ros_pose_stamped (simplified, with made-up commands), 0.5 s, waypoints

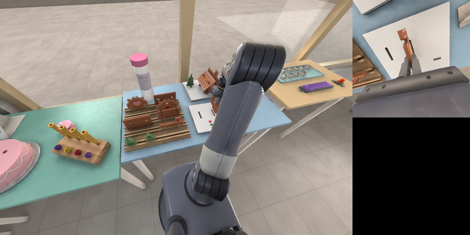R 466 -249 120, 0 1 -100, -5 -100 -1, 8. Base. Head -14 53. Camera 13 134 668, 58 -14 -80, -24 -97 0
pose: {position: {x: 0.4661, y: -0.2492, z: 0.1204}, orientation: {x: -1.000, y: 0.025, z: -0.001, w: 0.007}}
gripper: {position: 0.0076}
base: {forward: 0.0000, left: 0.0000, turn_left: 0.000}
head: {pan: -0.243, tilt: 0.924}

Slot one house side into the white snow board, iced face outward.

pose: {position: {x: 0.4663, y: -0.2499, z: 0.1126}, orientation: {x: -1.000, y: 0.023, z: 0.001, w: 0.004}}
gripper: {position: 0.0049}
base: {forward: 0.0000, left: 0.0001, turn_left: 0.000}
